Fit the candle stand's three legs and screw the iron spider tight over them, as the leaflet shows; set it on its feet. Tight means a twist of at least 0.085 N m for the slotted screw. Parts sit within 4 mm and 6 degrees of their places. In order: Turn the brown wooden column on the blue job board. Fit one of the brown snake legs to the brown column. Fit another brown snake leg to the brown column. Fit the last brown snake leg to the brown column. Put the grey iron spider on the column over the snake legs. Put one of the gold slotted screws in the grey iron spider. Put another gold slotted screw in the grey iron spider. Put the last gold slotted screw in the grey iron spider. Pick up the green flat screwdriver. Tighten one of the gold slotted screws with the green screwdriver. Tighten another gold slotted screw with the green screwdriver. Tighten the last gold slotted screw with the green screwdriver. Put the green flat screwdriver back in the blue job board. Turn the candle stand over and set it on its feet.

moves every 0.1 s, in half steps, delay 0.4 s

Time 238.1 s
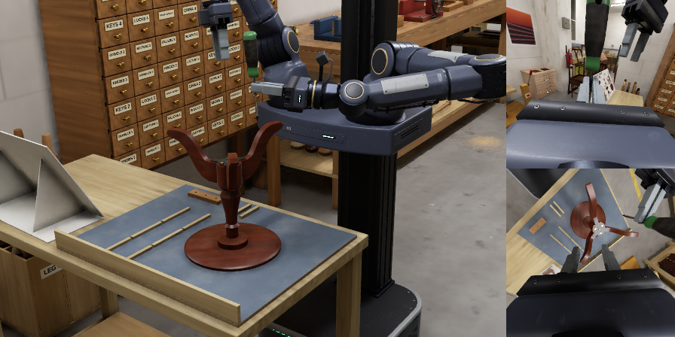C521 R478592665510597476524475406042e478528757 L497600634402492516515503599005e632592632

R493528511493586441500 L544576379470502431500
R493528509493584437500 L547574378472504431500
R493530511496582433500 L547578376472506429500
R493530511498578430503 L542580383474508432500
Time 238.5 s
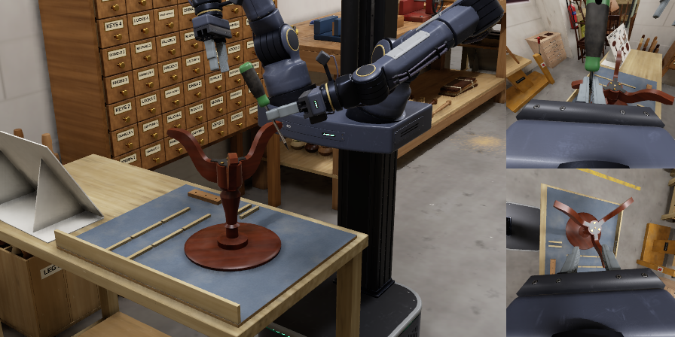C521 R476598666517589458449471419042e480526766 L506614610408537510517516597005e621558641

R493528511498574426500 L535582399479508436500
R493526509499570422506 L516590429486506453500
R493528511499568418500 L491602463491506469500
R493528511501562414503 L470614495493504483500
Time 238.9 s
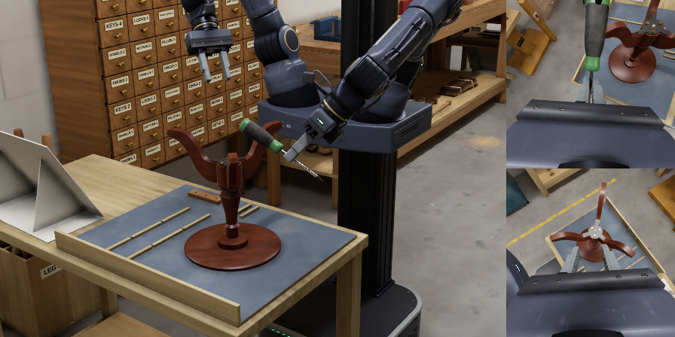C521 R475605668523577441406503467042e480525770 L516629584437578501530524592005e600553639

R493526511502556412500 L458616517
R493526511504554408503 L452620526
R493526511504550406500 L449620530
R493526511504544406504 L447608530
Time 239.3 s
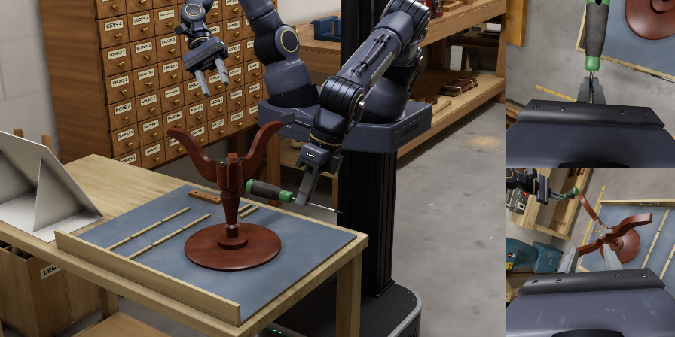C521 R473611670528562427419556517048e477527772 L520648567468595494543520588005e580565632

R491526511506540404500 L443594533
R491526511507534400503 L437576535500500500500
R493526513507528398500 L432558538
R493526513507524398503 L428544540
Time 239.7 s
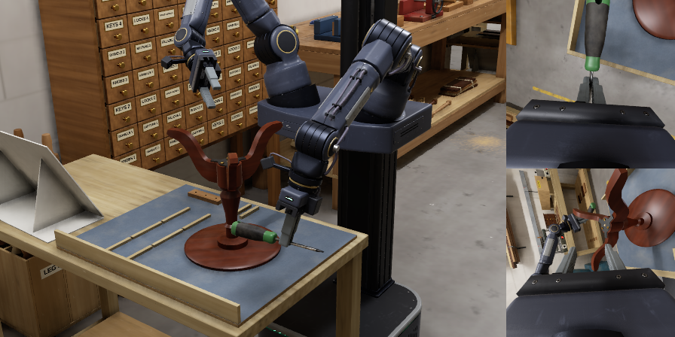C521 R471617672532544416482590540054e468532769 L511672571471595493544520588005e571578629

R493526513507518398500 L426538542
R493534511506512404504 L432536538
R495546510507508416500 L443534533
R500566502505504440500 L460530523
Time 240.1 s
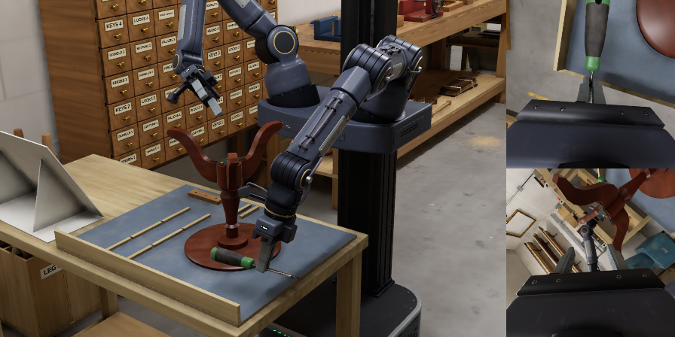C521 R469623674534524409556572540061e456541766 L497689578471595493544520588005e560591630

R503590494501502464500 L479530512
R505608488501500484500 L492528505
R507616487500500496500 L498522502
R509620487500500500503 L502512502
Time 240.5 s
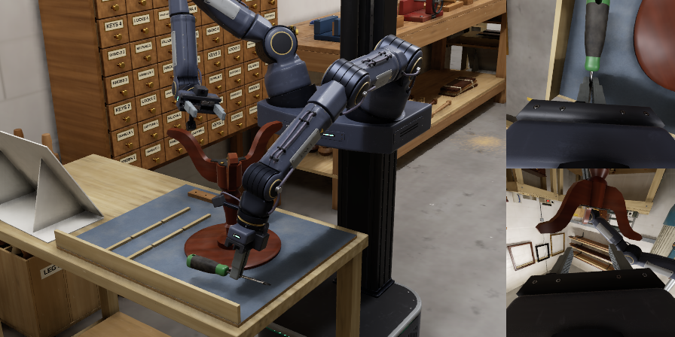C521 R467631676535505406592517535068e443556763 L483697585471596493544520588005e549600635

R509624487e483620462
R510616483e495612461 Le502504500
R510606479
R513580469502500500503
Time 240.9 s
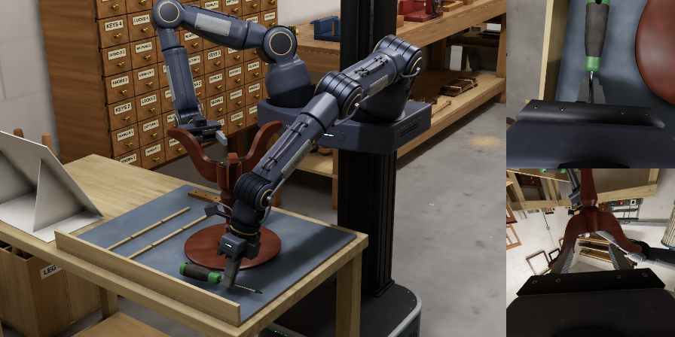C521 R467652674534500406594500534068e433580756 L479703587471595493544520588005e546607637

R518554457
R523528448
R523510442
R523498440
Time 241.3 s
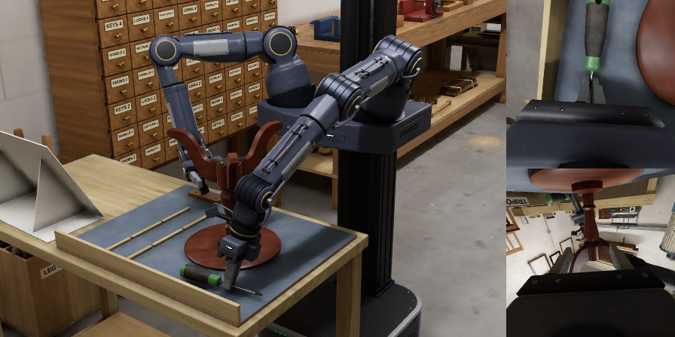C521 R469677670535499406594500535071e431605749 L480704587471595493544520588005e547608636

R523498444
R518498455
R512498473
R507498485
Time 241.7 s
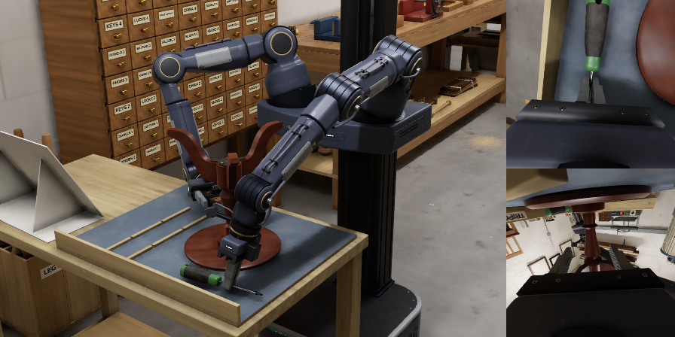C521 R473685660535500406594500535071e434614742 L480704587471595493544520588005e547608637

hold
hold
R502498500
hold
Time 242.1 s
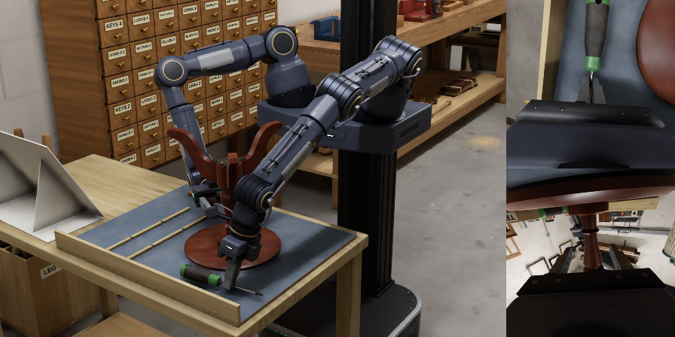C521 R477685650535500406594500535071e436616736 L480704587471595493544520588005e547608636

hold
hold
hold
hold
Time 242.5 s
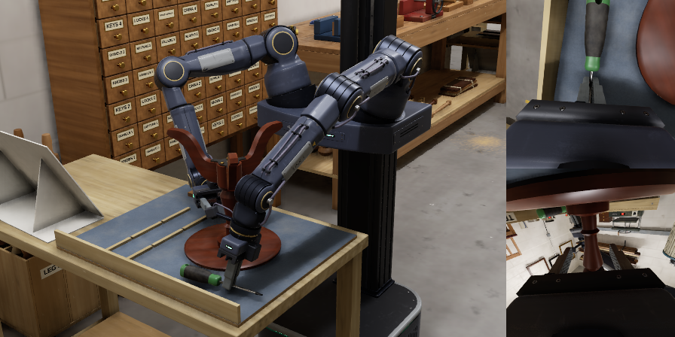C521 R477685649535500406594500535071e436616735 L480704587471595493544520588005e547608636

hold
L504498500
hold
R502498500
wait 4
L502500502
L502504502
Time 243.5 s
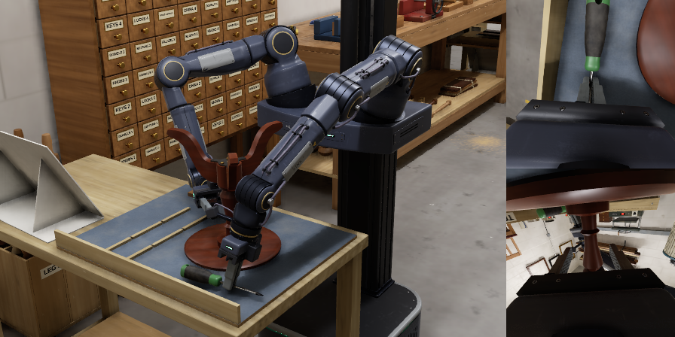C521 R477685649535500406594500535071e437616735 L480704586471595493544520588005e547608636

L502506502
L502506500
L502506500
L502506502
L502506502
L502498502
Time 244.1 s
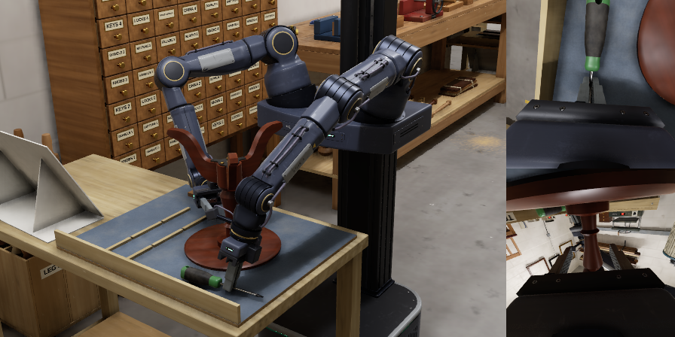C521 R477685649535500406594500535071e437616735 L480706587471595493544520588005e547609637

hold
hold
hold
hold
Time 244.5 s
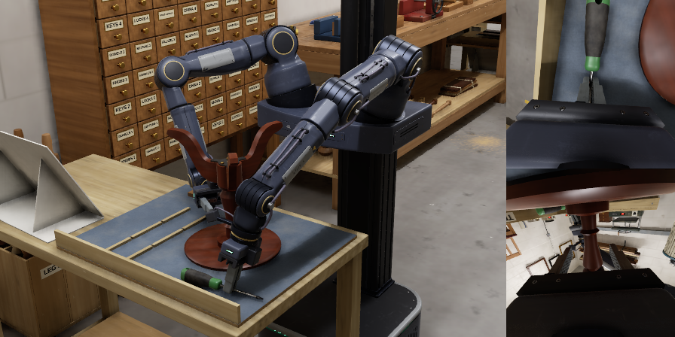C521 R477685649535500406594500535071e437616735 L480707586471595493544520588005e546610637

hold
L502498502500500500514
L502498502500500500511
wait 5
R502498498 L504490502
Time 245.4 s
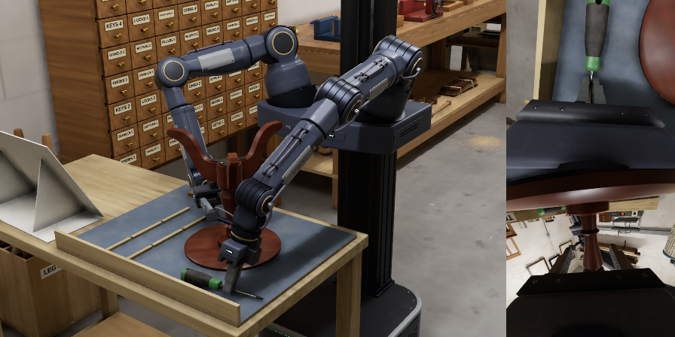C521 R477685649535500406594500535071e437616735 L480706586471595493544520588013e546610637

R504498494500500500497 L508478503
R507498491 L514458503
R507498489 L522444504
R505498490 L539434493
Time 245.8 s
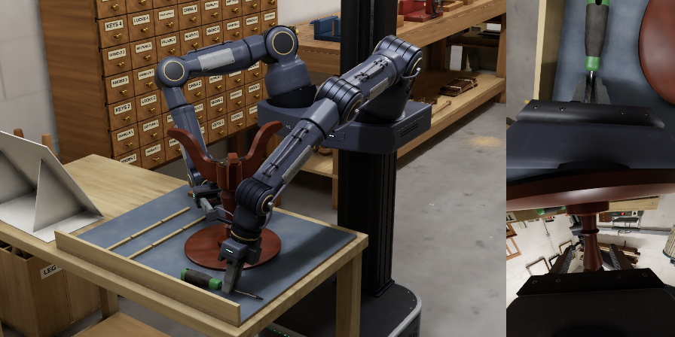C521 R477685649535500406594500535071e437616735 L480706586471596493544520588016e546610637

R504498494 L556432479
R504500494 L567430472
R507500493500500500497 L567426472
R505498490 L556420479
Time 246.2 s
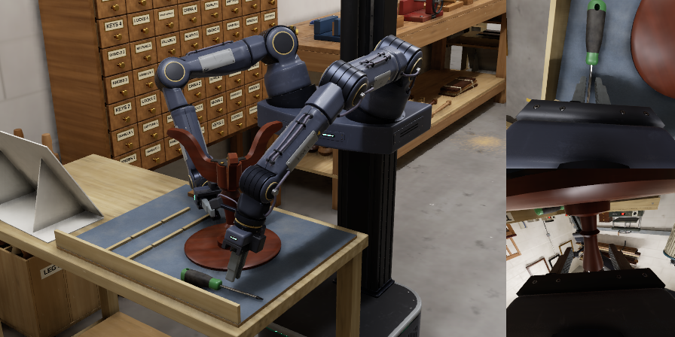C521 R478685646535500406594500535068e437616734 L483697587471595493544520588016e549600635

R505498488 L546412484
R505498486 L543402488
R507498487500500500497 L549398492
R507498487 L560402499
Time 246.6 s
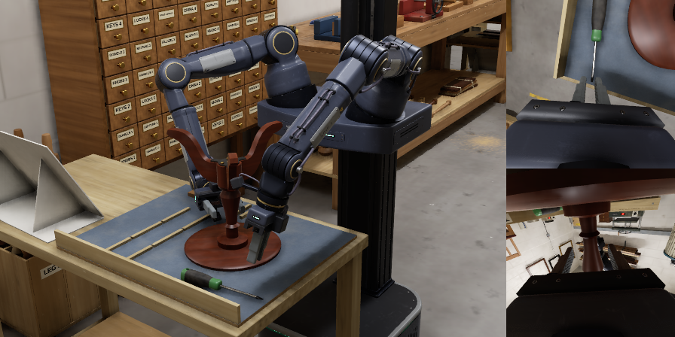C521 R479685645535500406594499535065e438617733 L497683581471595493544520588016e560585631

R507498485 L576414507
R507498485 L589430516
R507498485500500500497 L600440523
R507498485 L608446529
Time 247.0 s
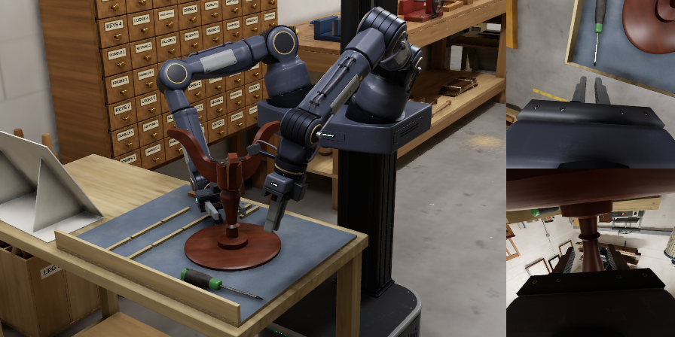C521 R480685642535500406594499535062e439617731 L506662578471595492544520588016e570570633

R505498486 L612450530
R505500490 L608452529
R503500492500500500497 L608450529
R503498492 L612448530
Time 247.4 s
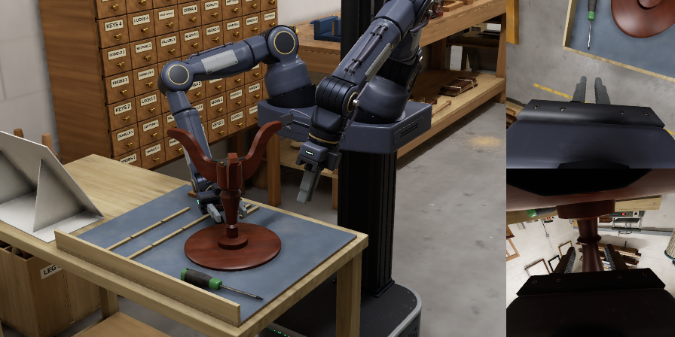C521 R481685638535500406594499535059e440618729 L526648582471595492544520588016e585555638

R503498494 L610450530
L600454529
R502498500 L592456526
L569468520
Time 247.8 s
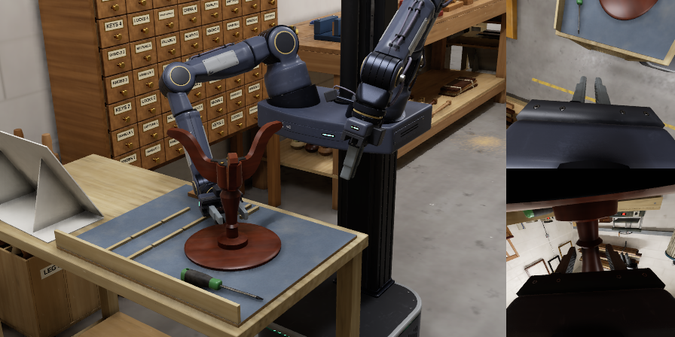C521 R482685635535500406594499535056e441619727 L549637588471595492544520588016e601543648

R500498500500500502460 L545478512
R500500502500500500460 L519490508
R500500502500500500460
hold
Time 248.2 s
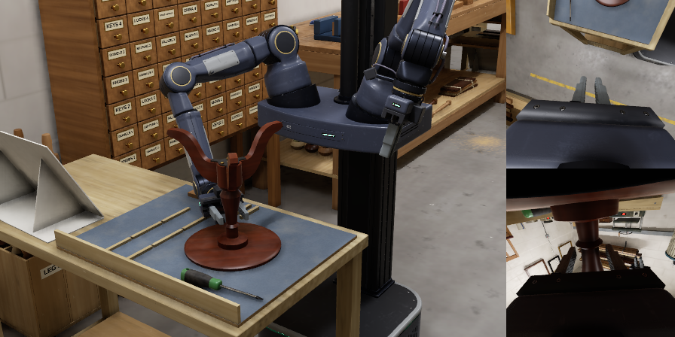C521 R482685635535500406594499535056e441619727 L569628593471595492544520588016e612535660

R500498502500500500460
R500498502500500500490
R500498502500500500490
R500498502500500500490
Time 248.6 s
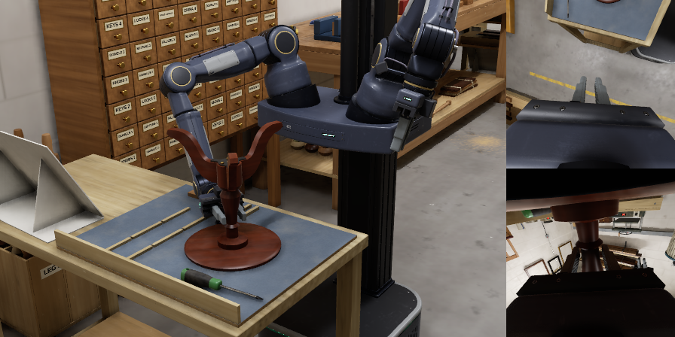C521 R482685635535500406594500535036e441619727 L573626594471595493544520588016e614533664

hold
L502498502
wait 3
R500490502
R500482502
R500468502
R502458500
R502460500
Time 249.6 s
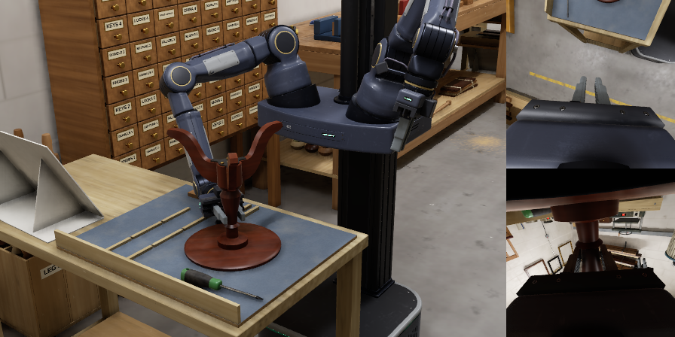C521 R482685635535500406594500535036e441619727 L573626594471595493544520588016e614534664

R500470500
R500484502498500500500
hold
hold
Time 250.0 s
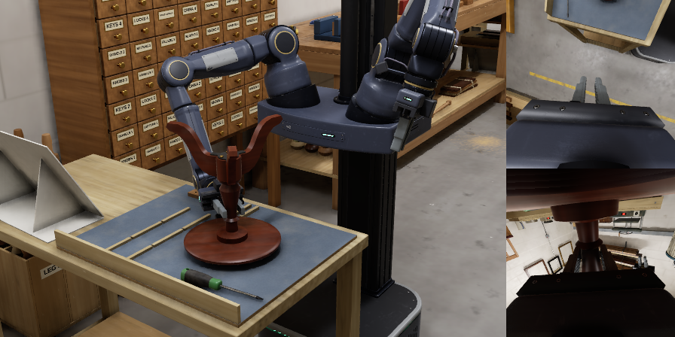C521 R482680635535501406594499535036e440615727 L573626594471595493544520588016e614533664

hold
R502480502500500498500
R502464502501500494500
R502458502506500482500
R504462500511500469500
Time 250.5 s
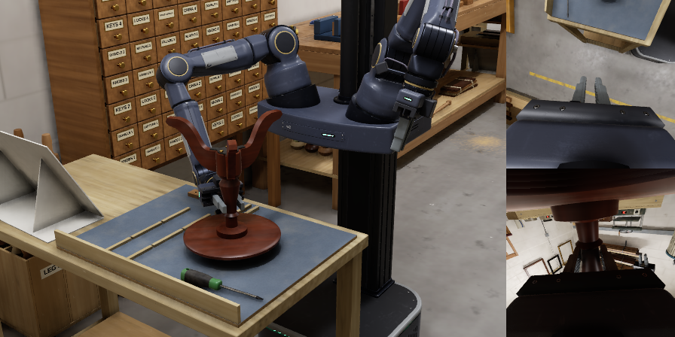C521 R482677634535500406594500535036e440612728 L573626594471595493544520588016e614533664

R506456501516500453500
R506450501519500441500
R506444501521500438500
R508444501524500436500
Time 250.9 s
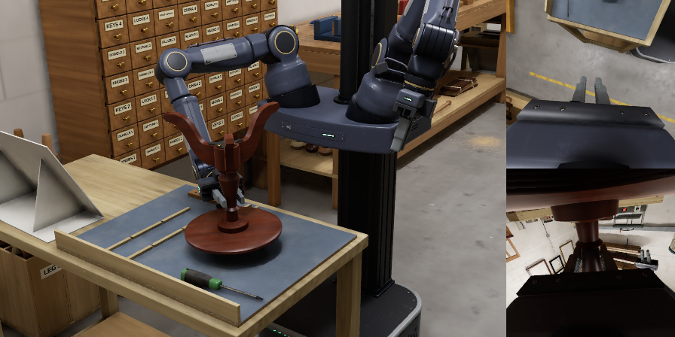C521 R483672635535500406594493535036e439608729 L573626594471595493544520588016e614533664

R508442499522500436500
R508444499521500438500
R508444501524500436500
R508444501524500436500
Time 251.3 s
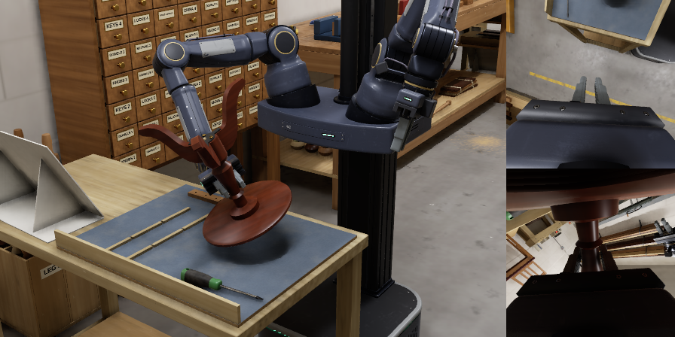C521 R484663634535500406582452530036e437602732 L573626594471595493544520588016e614533664

R508444501522500436500
R508444501521500438500
R508444501522500436500
R508446501523500438500
